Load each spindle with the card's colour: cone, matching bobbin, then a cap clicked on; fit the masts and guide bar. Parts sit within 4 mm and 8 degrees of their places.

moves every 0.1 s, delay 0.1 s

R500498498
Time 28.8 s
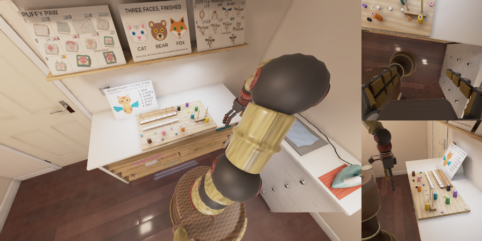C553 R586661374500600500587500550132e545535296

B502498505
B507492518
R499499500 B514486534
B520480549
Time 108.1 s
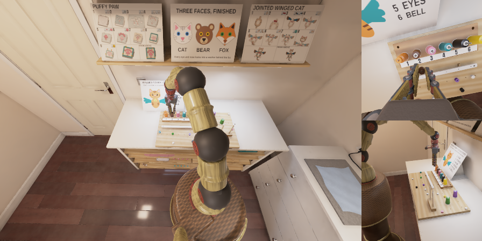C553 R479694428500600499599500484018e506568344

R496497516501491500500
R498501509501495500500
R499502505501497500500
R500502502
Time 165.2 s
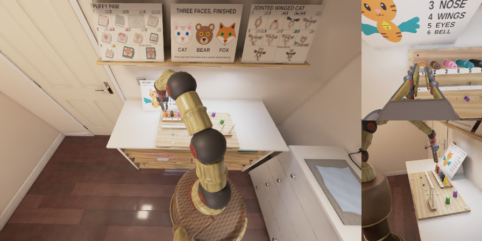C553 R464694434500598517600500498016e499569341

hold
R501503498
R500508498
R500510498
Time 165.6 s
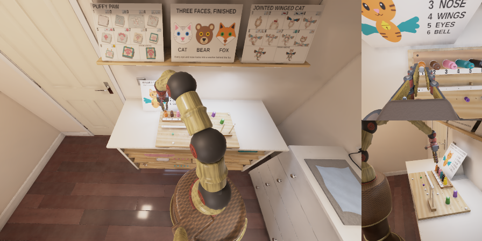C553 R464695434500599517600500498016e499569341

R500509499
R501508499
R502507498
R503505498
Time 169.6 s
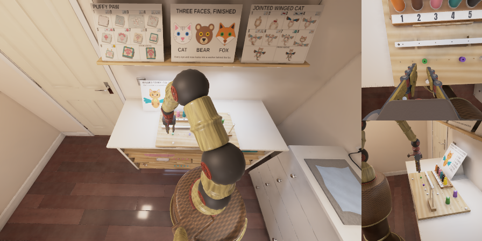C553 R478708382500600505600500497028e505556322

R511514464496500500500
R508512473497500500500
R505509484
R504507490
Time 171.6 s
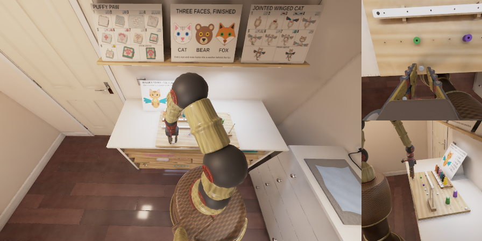C553 R482720367500600500600500497028e504559322

R501510499
R501504499
hold
hold
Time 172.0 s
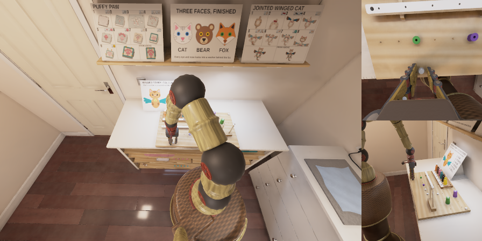C553 R482723367500600500600500497028e503561324

R501499499500500500472
hold
hold
hold
hold
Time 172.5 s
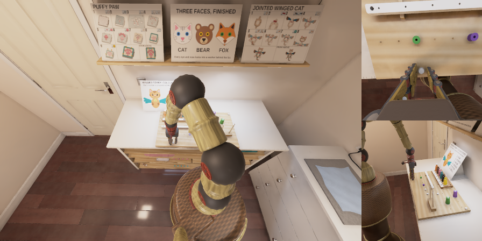C553 R482724367500600500600500497028e503561324

hold
hold
hold
hold
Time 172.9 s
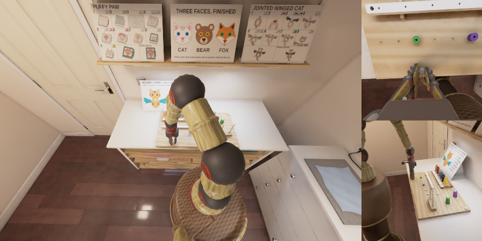C553 R482723367500600500600500497016e503561324

hold
R501495502
R500488507
R499482517
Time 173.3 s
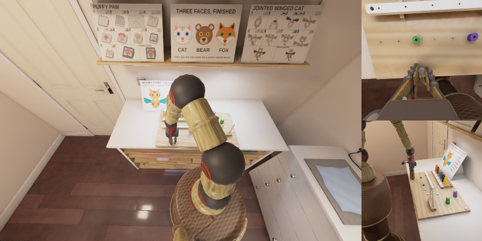C553 R482723367500600500600500497016e503561324

R499478530
R499477540
R498478546
R497478548
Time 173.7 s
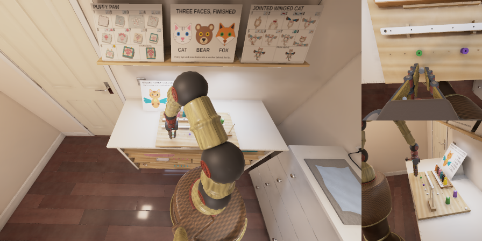C553 R481715379500600500600500497016e505559326

R498477549
R498477549
R498478548
R497478548
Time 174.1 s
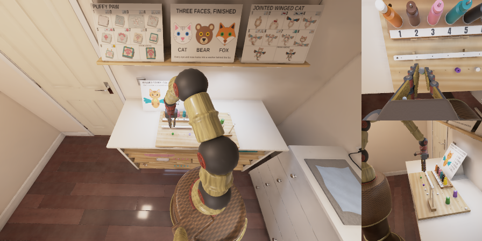C553 R480705400500600499600500497016e507561332

R497478548
R497480546
R498483543
R498487536
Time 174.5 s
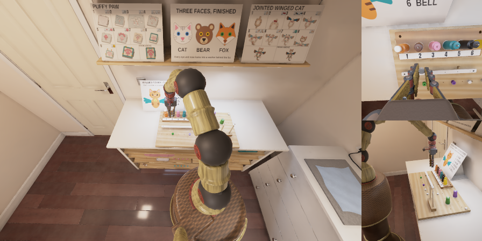C553 R479697421500600499600500497016e506566340

R499492527
R499497518
R500500510
R500502504
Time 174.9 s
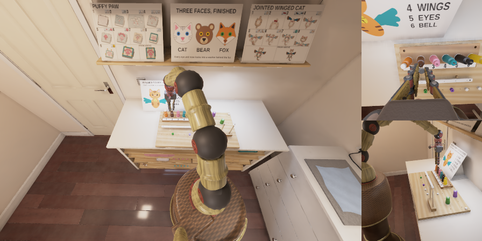C553 R478694433500600499600500497016e506572346

R500502501
hold
hold
hold
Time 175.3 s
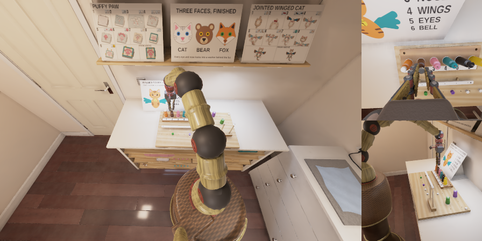C553 R478695435500600500600500497016e506573348

hold
hold
R500498498
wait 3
R500503499
R499508499
R499510499
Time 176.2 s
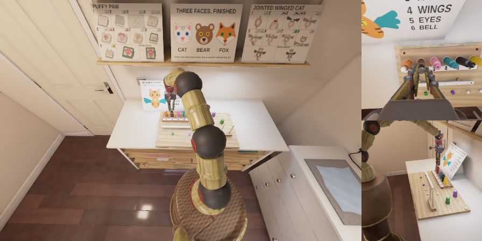C553 R478697435500600500600500497016e505574348

R500509499
R501507498
R501506499
R501505499
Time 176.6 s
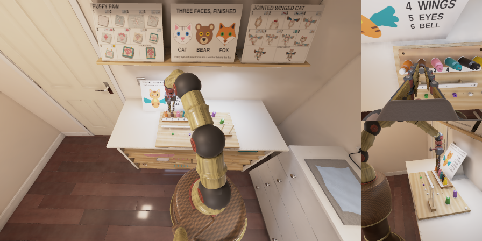C553 R478700435500600500600500497016e505576350

R501504499
R501501499
R501498499
R501497499
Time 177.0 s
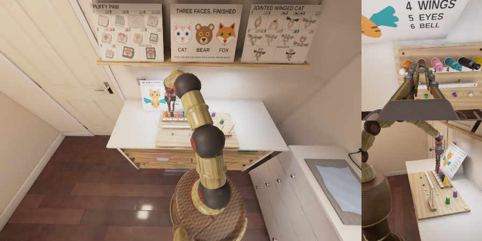C553 R478700436500600500600500497016e505576350

hold
hold
R501497499500500500512
hold
hold
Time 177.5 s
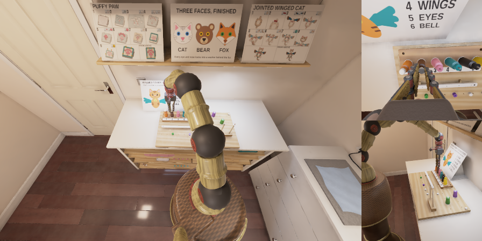C553 R478700435500600500600500497016e505576349

hold
hold
hold
hold
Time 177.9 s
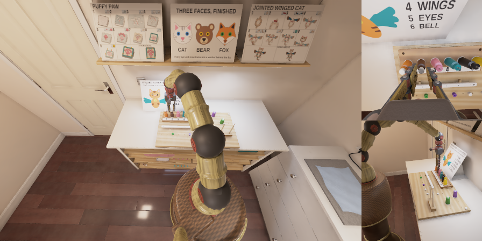C553 R478699435500600500600500497028e505575349

hold
R500493498
R500484498
R507478493501503500500
R518478485500509500500
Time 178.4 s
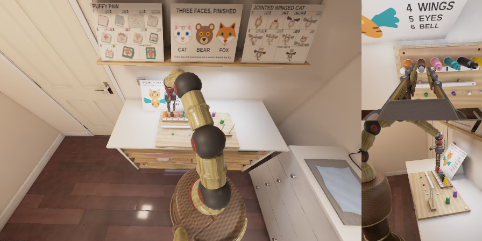C553 R478697435500600500600500497028e506574348

R529487476500514500500
R536502471500517500500
R539513468500519500500
R539516468499519500500
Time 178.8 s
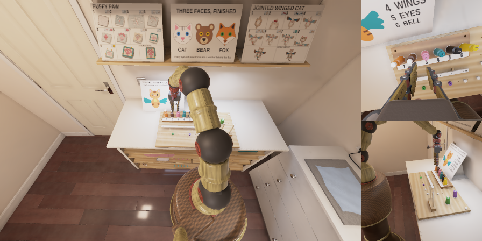C553 R489692426500600501598500479028e512565341

R540515469499519500500
R540515468500519499500
R539514467500519499500
R539514467500519500500
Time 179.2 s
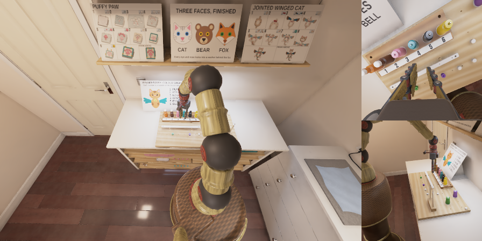C553 R508701411500600501586500448028e521560334

R539514468499520500500
R539515468499519499500
R538515469500518499500
R535515470500517499500
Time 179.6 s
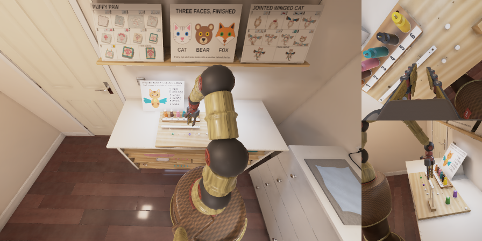C553 R522707400499600500570500428028e527558331

R530514474500515499500
R522513480499511499500
R514510488500507499500
R508508492500504499500
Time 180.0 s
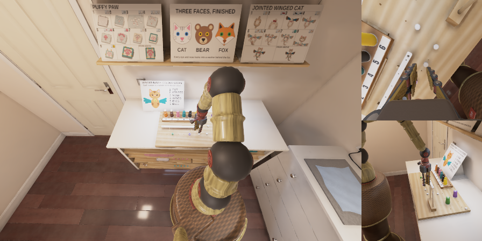C553 R535714389499600500552500415028e533559330

R503505495500502500500
R501502497500501500500
hold
R500499499
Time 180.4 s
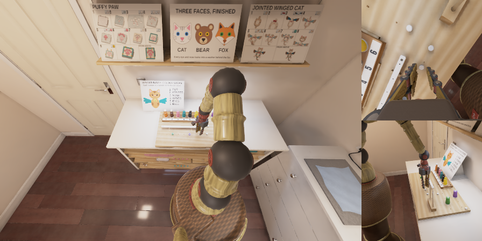C553 R538717387500600500548500412028e535560330

hold
hold
hold
R500505499
R500512499
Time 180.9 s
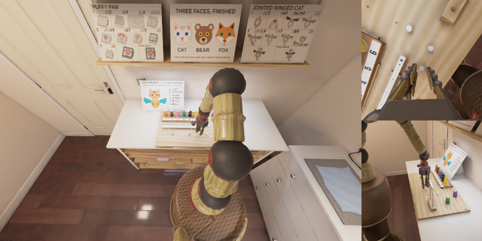C553 R538718387500600500548500412028e535560331

R500513499
R500509499
R499504498
hold
